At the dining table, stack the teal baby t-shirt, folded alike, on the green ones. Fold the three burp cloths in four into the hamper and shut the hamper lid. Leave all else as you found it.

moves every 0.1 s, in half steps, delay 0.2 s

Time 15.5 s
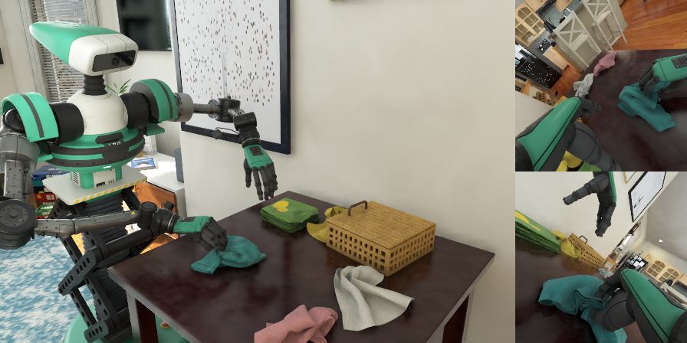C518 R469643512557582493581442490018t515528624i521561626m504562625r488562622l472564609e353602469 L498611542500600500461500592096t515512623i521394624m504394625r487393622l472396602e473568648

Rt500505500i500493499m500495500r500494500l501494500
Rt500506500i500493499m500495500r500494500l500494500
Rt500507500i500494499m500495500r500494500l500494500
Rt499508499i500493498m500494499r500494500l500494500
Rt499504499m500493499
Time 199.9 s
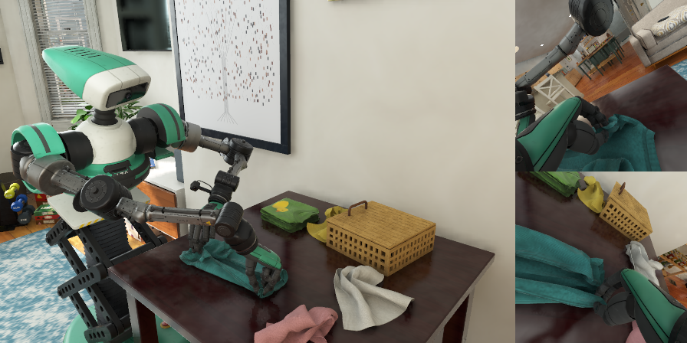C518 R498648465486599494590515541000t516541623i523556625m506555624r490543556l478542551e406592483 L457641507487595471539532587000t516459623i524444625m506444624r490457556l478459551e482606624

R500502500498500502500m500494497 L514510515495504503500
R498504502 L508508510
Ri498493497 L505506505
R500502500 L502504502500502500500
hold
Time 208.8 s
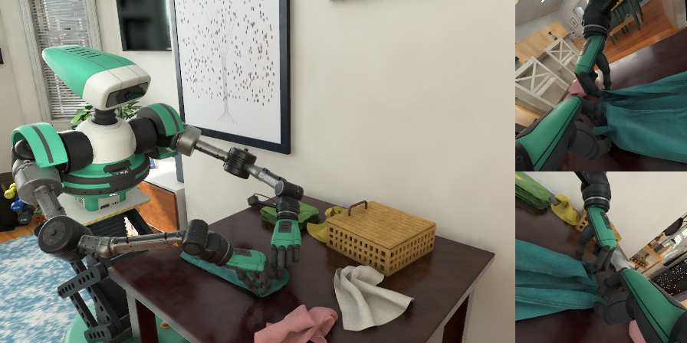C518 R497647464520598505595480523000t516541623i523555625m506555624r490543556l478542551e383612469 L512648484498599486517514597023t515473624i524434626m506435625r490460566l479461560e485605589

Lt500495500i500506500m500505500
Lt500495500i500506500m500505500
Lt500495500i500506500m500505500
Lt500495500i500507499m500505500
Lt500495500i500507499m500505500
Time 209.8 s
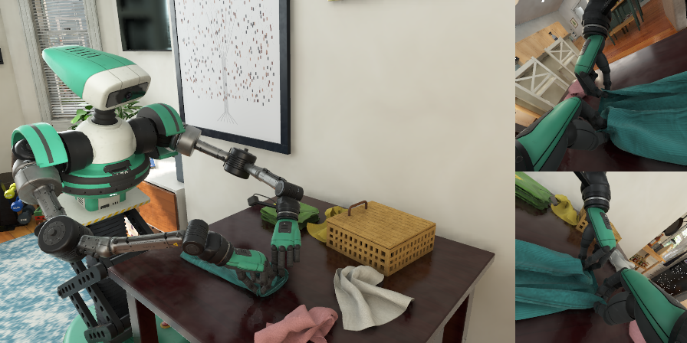C518 R497647464520598505595480523000t516541623i523555625m506555624r490543556l478542551e383612469 L512648484498599486517514597000t514462626i525450626m506448627r490460566l479461560e485606590

Lt503478492i496510496m499510494r500500497
Lt503477491i496511495m499511494r500500497l501500497
Lr500500497
Lr500500497l501499497
Lr500500497
Lr500500497l500500498
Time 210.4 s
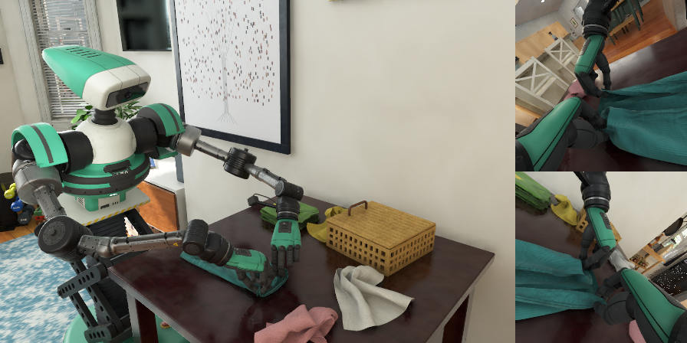C518 R497647464520598505595480523000t516541623i523555625m506555624r490543556l478542551e383612469 L512648484498599486517514597000t514461626i524450626m506449627r490460563l479461557e485606590

Lr500499497l500500498
Ll500500498
Lr500499498l500499498
Lr500499498
R498498502 L500498502l500499499
R493492505 L497492506r500499499l500499499
R489484506500498500500 L492482509r499499499
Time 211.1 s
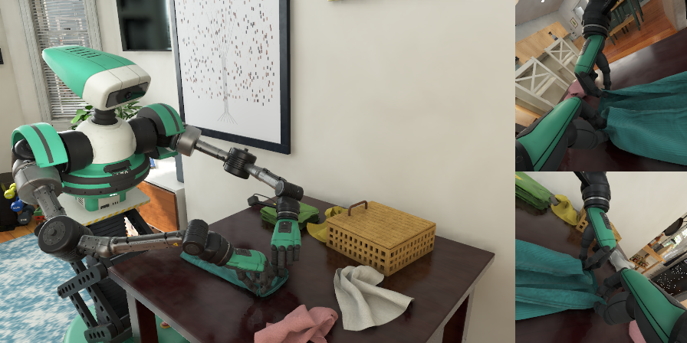C518 R497647464520598505595480523000t516541623i523555625m506555624r490543556l478542551e383612469 L512648484498599486517514597000t514461626i524450625m506449627r490458557l478459552e485606590

R486478508 L490476510498502500500
R486476512500498500500 L492474513496502501500
R486478512500498502500 L490476512r500499500
R488482508 L492482511498500502500
R491486504 L495488507
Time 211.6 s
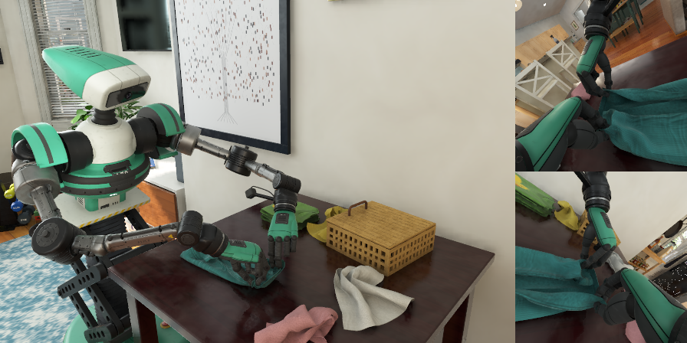C518 R494643466520598505595480524000t516541623i523555625m506555624r490543556l478542551e380613467 L511643487497599484518516597000t514461626i524450625m506449627r489458556l478458551e486605593

R495494503 L497494506
hold
L500502500
hold
R498500500 L500500500
R498488500e503490507 L500488500e492498497
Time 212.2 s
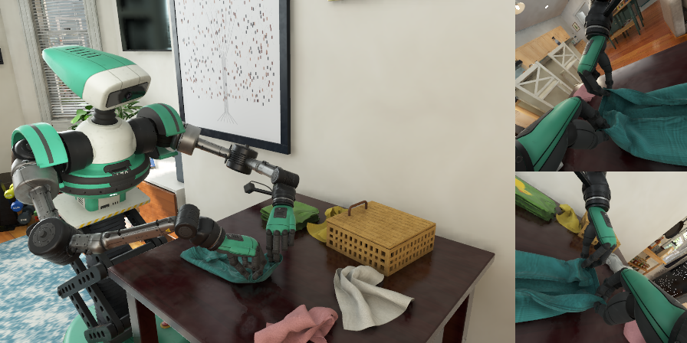C518 R492639467519598505595481524000t516541623i523555625m506555624r490543556l478542551e379612466 L509639488497599483518517597000t514461626i524450625m506449627r490457556l478458551e486604596

R500468500498500498500e505476519 L500468500498500498500e479494490
R500450502e507458528 L500452502e472482487
R497446504e509450530 L497448504e471472483
R498452500e509450528 L498452502e471470481
R500464498e509452528 L500462498e473470481
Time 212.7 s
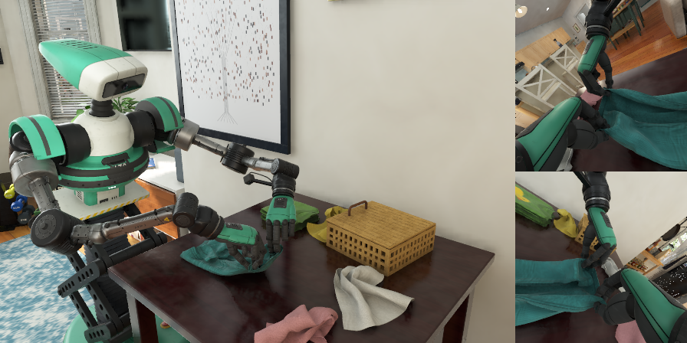C518 R492630467520598504595480525000t516541623i523555625m506555624r490543556l478542551e380608469 L510630488498598482518518597000t514461626i524450625m506449627r490457556l478458551e483603594

R502476500e509454528 L500476498e473470481
R500490500500500502500e507462528 L500490500502500500500e473476483
R500502500e507482518 L500504500e482492487
hold
hold
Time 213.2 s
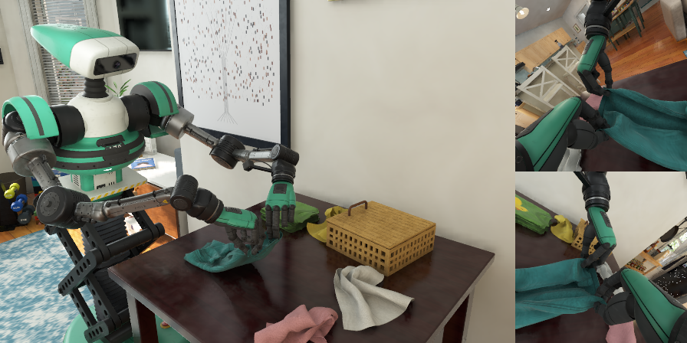C518 R492622467519598505595480525000t516541623i523555625m506555624r490543556l478542551e382596477 L509622488497599483518517597000t514461626i524450625m506449627r490457556l478458551e475595589

hold
hold
hold
hold
hold
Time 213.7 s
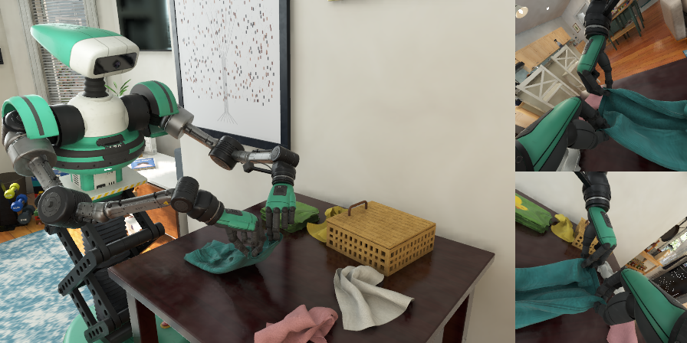C518 R492623467519598504595481525000t516541623i523555625m506555624r490543556l478542551e382596478 L509623488497599483518517597000t514461626i524450625m506449627r490457556l478458551e474595588

R490496508498498498500 L492496509498500498500
R479490517495498495500 L482488519495500495500
R469486525493498493500e460522485 L473484528491502492500
R464484532492496490500e452524483 L466482532490502490500
R458486539490494488500 L461486538488502488500
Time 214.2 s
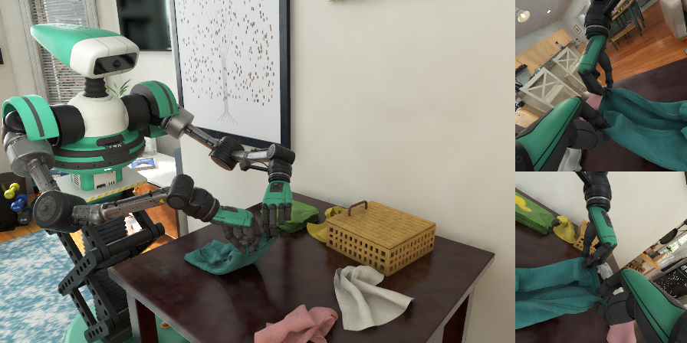C518 R490622469521598503594479526000t516541623i523555625m506555624r490543556l478542551e379598478 L508622490499598482519518597000t514461626i524450625m506449627r490457556l478458551e474597592

R456492543488494486500 L456490541486504487500
R454498543486496485500 L456496543486504485500
R454502543484496485500 L456500543487504483500
R454506543484494485500 L454506541487504483500
R454508541484494485500 L454508541485504483500
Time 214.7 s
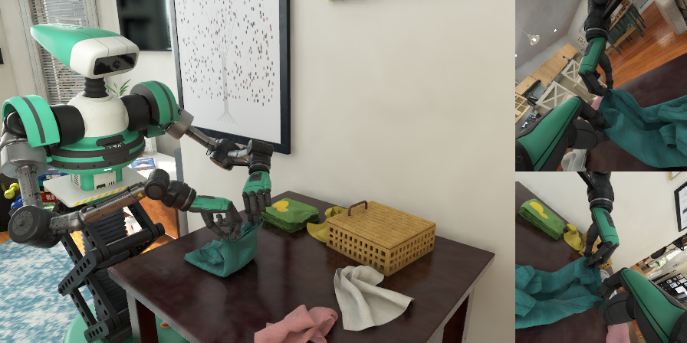C518 R478618480534594492590470533000t516541623i523555625m506555624r490543556l478542551e364607476 L496618501512594469525527593000t514461626i524450625m506449627r490457556l478458551e471603610

R454512541484494485500 L454510541487506483500
R456514541484494485500 L454514541487506483500
R456522541486496487500 L456522541488504486500
R456530541486496487500 L456528541488502486500
R458536539486496487500 L456534539488502486500
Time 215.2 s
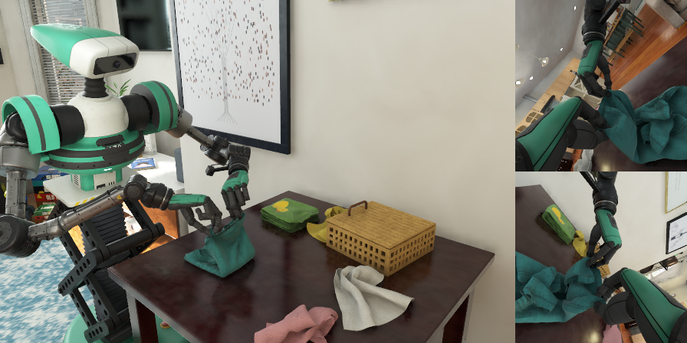C518 R466620490548585480583463542000t516542623i523555625m506555624r490543556l478542551e347614478 L484620511525586456534535587000t514461626i524450625m506449626r490457556l478458551e464605631

R459540537486496487500 L459540537488504486500
R461544536486496489500 L461542534490504486500
R466546532488496490500 L464544532492502486500
R471546527489498492500 L471544527492502488500
R476544522491498492500 L475542524494502491500
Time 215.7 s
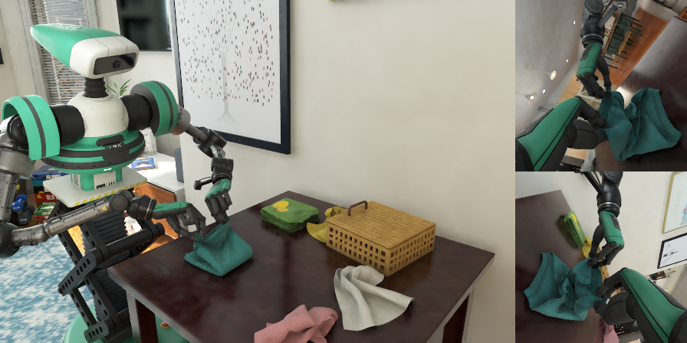C518 R455630500558576471577460550000t516542623i523555625m506555624r490543556l478542551e330619485 L473629521535577447541539583000t514461626i524450625m506449626r490457556l478458551e455602648

R483536517493498495500 L481536517496502491500
R486530512495498495500 L488530512497502493500
R493518507 L493518507
L498508502
L500502500500500500500
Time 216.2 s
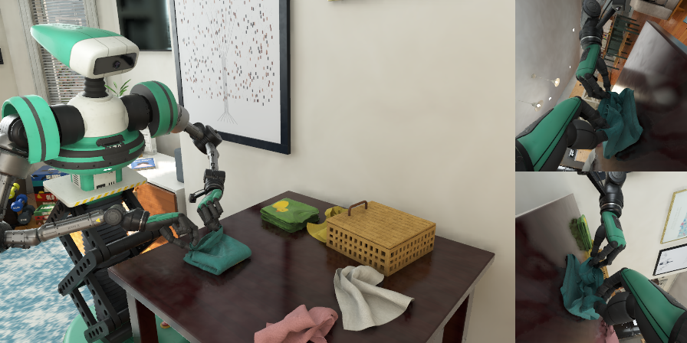C518 R450638505563570467574459554000t516542623i523555625m506555624r490543556l478542551e320621491 L468638526540571442546539580000t514461626i524450625m506449626r490457556l478458551e450600655

hold
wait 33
R497504504498500500500 L500506502498500498500
R493508505494500497500 L497510504497500495500
R491512506493500495500 L493514507495502493500
R488516510491498492500 L490516510494502491500
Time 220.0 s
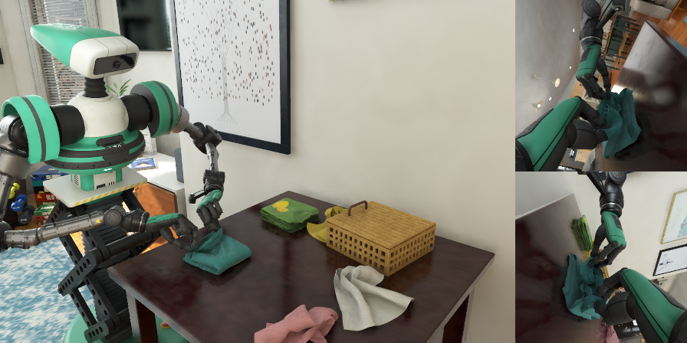C518 R450639505563570467574459554000t516542623i523555625m506555624r490543556l478542551e320621492 L468639526541571442546539580000t514461626i524450625m506449626r490457556l478458551e449599655

R488518512489498492500 L490518512492502488500
R486518512489498492500 L490518512492504488500
R488514508491498494500 L492514509496502491500
R493510505494498497500 L495510505497502493500
R498506502
